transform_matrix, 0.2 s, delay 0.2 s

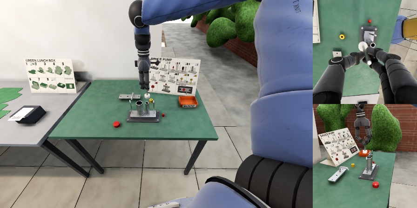R 705 -180 224, -11 4 -99, -93 36 11, 0, tips 0 -11 176, 15 12 178, -15 4 176. Camera 134 -35 608, 69 -26 -67, -36 -93 0
matrix: -0.364 -0.925 -0.105 0.705 -0.931 0.361 0.043 -0.180 -0.002 0.114 -0.993 0.224; gripper: 0.000; thumb: 0.000 -0.011 0.176; index: 0.015 0.012 0.178; middle: -0.015 0.004 0.176

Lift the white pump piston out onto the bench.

matrix: -0.363 -0.926 -0.103 0.731 -0.932 0.362 0.037 -0.247 0.003 0.109 -0.994 0.163; thumb: 0.000 -0.006 0.173; index: 0.015 0.005 0.175; middle: -0.015 0.003 0.175
